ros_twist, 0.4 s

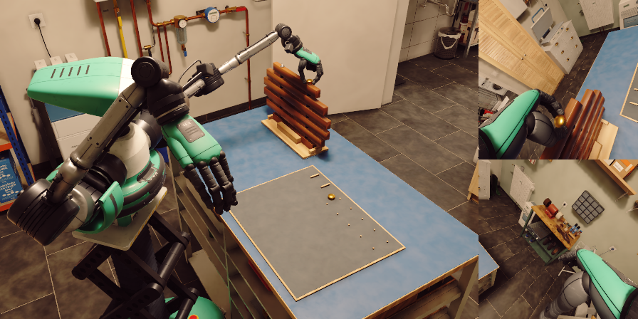R 432 -321 594, 0 0 -100, 88 -48 0, 96, tips 15 -12 123, 21 106 124, 4 106 125, -13 107 122, -28 104 102. L 445 703 318, 0 1 -100, -97 -24 0, 21, tips 16 -29 124, 24 -64 125, 7 -66 125, -10 -40 60, -22 -40 54. Base. Camera 691 -889 1096, -27 77 -58, 95 30 -5

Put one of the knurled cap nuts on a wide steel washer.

right_twist: {linear: {x: 0.000, y: 0.000, z: 0.000}, angular: {x: 0.00, y: 0.00, z: 0.00}}
right_gripper: {position: 0.096}
right_thumb: {thumb_x: 0.000, thumb_y: 0.000, thumb_z: 0.000}
right_index: {index_x: 0.000, index_y: 0.000, index_z: 0.000}
right_middle: {middle_x: 0.000, middle_y: 0.000, middle_z: 0.000}
right_ring: {ring_x: 0.000, ring_y: 0.000, ring_z: 0.000}
right_little: {little_x: 0.000, little_y: 0.000, little_z: 0.000}
left_twist: {linear: {x: 0.002, y: -0.002, z: 0.000}, angular: {x: 0.00, y: -0.04, z: 1.97}}
left_gripper: {position: 0.025}
left_thumb: {thumb_x: 0.000, thumb_y: 0.005, thumb_z: 0.000}
left_index: {index_x: 0.001, index_y: -0.003, index_z: 0.000}
left_middle: {middle_x: 0.000, middle_y: -0.005, middle_z: 0.001}
left_ring: {ring_x: 0.000, ring_y: 0.001, ring_z: 0.009}
left_little: {little_x: 0.000, little_y: 0.001, little_z: 0.008}
cmd_vel: {linear: {x: 0.000, y: 0.000}, angular: {z: 0.000}}
